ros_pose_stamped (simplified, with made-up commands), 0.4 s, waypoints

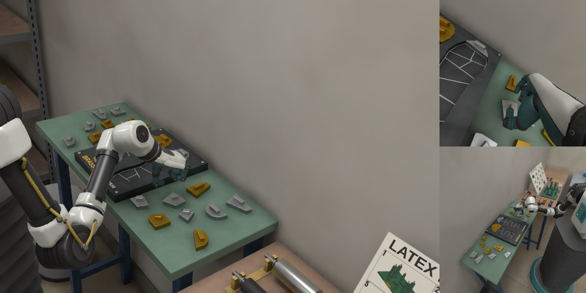R 418 -383 53, 6 -4 -100, 77 -64 7, 22, tips 17 21 107, 17 73 108, 6 44 74, -10 40 66, -21 39 60. Base. Camera -597 -852 829, 82 27 -50, 35 -94 7
pose: {position: {x: 0.4181, y: -0.3828, z: 0.0531}, orientation: {x: 0.904, y: 0.426, z: 0.017, w: 0.029}}
gripper: {position: 0.0223}
thumb: {thumb_x: 0.0172, thumb_y: 0.0210, thumb_z: 0.1067}
index: {index_x: 0.0165, index_y: 0.0727, index_z: 0.1078}
middle: {middle_x: 0.0065, middle_y: 0.0440, middle_z: 0.0737}
ring: {ring_x: -0.0098, ring_y: 0.0399, ring_z: 0.0663}
little: {little_x: -0.0214, little_y: 0.0392, little_z: 0.0597}
base: {forward: 0.0000, left: 0.0000, turn_left: 0.000}

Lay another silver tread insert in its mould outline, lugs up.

pose: {position: {x: 0.4177, y: -0.3786, z: 0.0550}, orientation: {x: 0.904, y: 0.426, z: 0.017, w: 0.030}}
gripper: {position: 0.0226}
thumb: {thumb_x: 0.0171, thumb_y: 0.0209, thumb_z: 0.1067}
index: {index_x: 0.0171, index_y: 0.0725, index_z: 0.1072}
middle: {middle_x: 0.0065, middle_y: 0.0440, middle_z: 0.0738}
ring: {ring_x: -0.0098, ring_y: 0.0399, ring_z: 0.0664}
little: {little_x: -0.0207, little_y: 0.0390, little_z: 0.0592}
base: {forward: -0.0014, left: -0.0091, turn_left: -0.032}
